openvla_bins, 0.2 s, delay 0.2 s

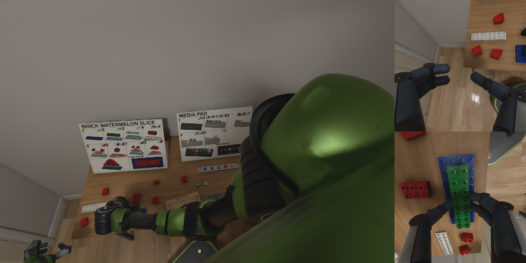R -332 399 849, 0 63 78, 13 77 -63, 26, tips 0 -20 145, 12 23 146, -12 23 146. L -558 443 693, -31 2 95, 95 1 31, 34, tips 0 26 130, 12 -25 130, -12 -25 130. Base. Camera 1815, 0 -61 -79

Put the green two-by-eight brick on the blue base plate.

128 129 130 128 128 128 22 128 128 128 128 128 128 128 128 128 128 128 128 128 128 128 69 128 128 128 128 128 128 128 128 128 128 128 128
